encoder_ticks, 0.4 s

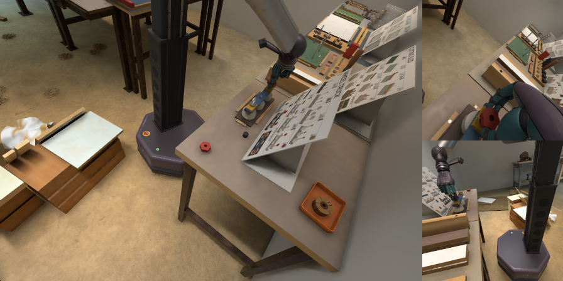R joints 27 89 52 92 -42 37 -85, 433 188 923, 0 -1 -100, -41 91 -1, 31, tips 15 23 124, 24 68 125, 7 69 125, -10 41 56, -22 41 51. Torso joints 925. Base. Camera 794 -542 1412, -40 48 -78, 61 77 17
2354,3063,2644,3091,1569,2473,1083,31,15,23,124,24,68,125,7,69,125,-10,41,56,-22,41,51,925,0,0,2048

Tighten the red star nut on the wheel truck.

2190,2881,2367,3318,1849,1810,1514,16,17,46,118,23,57,122,6,58,121,-10,42,56,-22,41,51,926,0,0,2048
